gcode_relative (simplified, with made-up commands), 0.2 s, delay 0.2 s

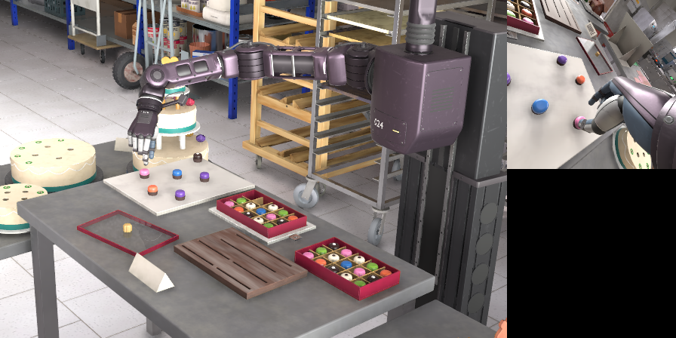R 549 -397 65, 0 1 -100, 68 73 1, 19, tips 13 18 104, 13 61 105, 5 36 62, -8 34 55, -18 33 50. Base. Camera 1372 1408 828, -49 -79 -37, -85 52 3

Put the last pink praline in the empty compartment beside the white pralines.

G91 G1 X0.4 Y-0.7 Z-0.4
